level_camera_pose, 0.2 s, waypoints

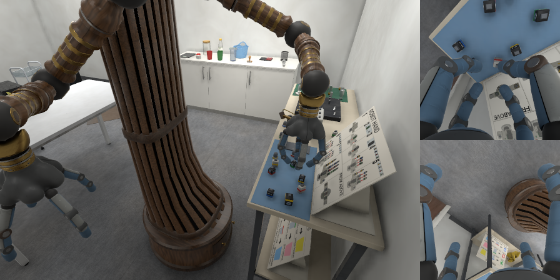R -418 468 358, 0 100 0, 43 0 90, 195, tips 0 -110 179, 109 0 179, 0 109 179, -109 0 179. L 307 527 623, -4 99 -13, 28 14 95, 45, tips 0 32 179, 32 0 179, 0 -33 179, -40 0 179. Base. Camera 1448, -2 56 83, 100 3 0
R396617339500600500543500590195t500500500i500500500m500500500r500500500 L577632406496599487528514595045t500500500i500500500m500500500r500500500 B500500500

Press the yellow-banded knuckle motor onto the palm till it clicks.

R396617340 L571638393496599484527516595043t500500499i500500499m500501500r508500500
